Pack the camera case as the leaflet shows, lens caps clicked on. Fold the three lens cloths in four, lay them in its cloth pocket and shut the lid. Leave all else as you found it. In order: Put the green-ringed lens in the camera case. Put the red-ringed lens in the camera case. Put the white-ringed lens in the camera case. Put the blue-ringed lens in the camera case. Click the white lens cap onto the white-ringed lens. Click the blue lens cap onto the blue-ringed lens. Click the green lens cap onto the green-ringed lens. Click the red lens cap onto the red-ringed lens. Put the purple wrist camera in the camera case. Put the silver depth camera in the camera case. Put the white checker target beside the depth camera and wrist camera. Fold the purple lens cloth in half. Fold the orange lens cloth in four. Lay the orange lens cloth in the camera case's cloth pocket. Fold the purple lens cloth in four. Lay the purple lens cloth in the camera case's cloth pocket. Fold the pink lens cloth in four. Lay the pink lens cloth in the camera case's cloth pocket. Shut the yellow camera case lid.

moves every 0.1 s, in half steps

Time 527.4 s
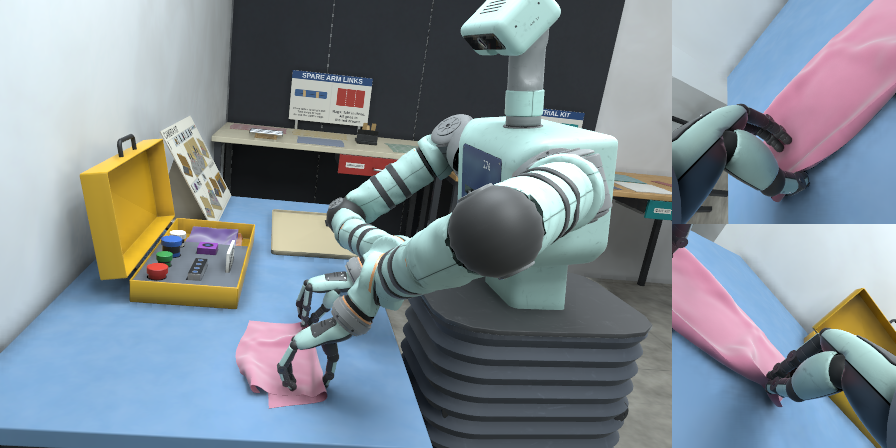C516 R503614484466594497406466492000t514533605i520541605m503538605e520583559 L506617438501600500599499512035t512484604i518437605m503436605e548534380

Lt500496500i500504500m500505500
Li500504500
Lt500497500i500504500m500504500
Lt500496500i500504500m500504500
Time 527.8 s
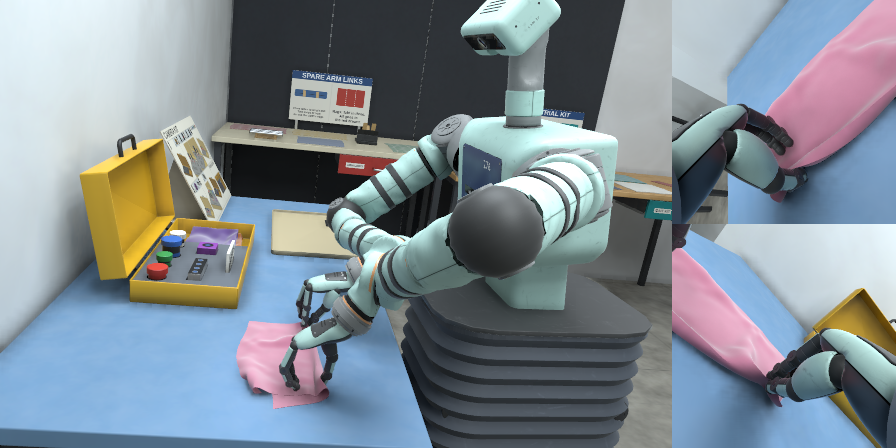C516 R503614484466594497406466492000t514533605i520541605m503538605e520583559 L506617438501600500599499512026t513481604i518441605m503442605e548534380

L502502502i500504500m500504500
Lt500496500i500504500m500504500
L504500501t500496500i500504500m500504500
Lt500496500i500504500m500504500
